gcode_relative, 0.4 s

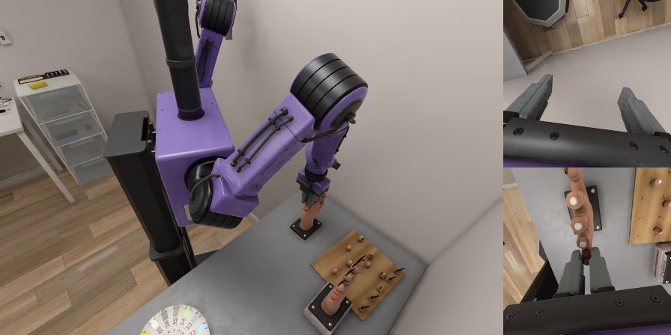R 389 -112 192, 0 0 -100, 42 -91 0, 13. L 249 500 598, 0 0 -100, 0 100 0, 94. Base. Camera 45 -566 816, 22 72 -66, 96 -28 1

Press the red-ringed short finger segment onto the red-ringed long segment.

T1 G91 G1 X-1.6 Y-1.3 Z-8.9 A0.0 B0.0 C0.0 S0.1
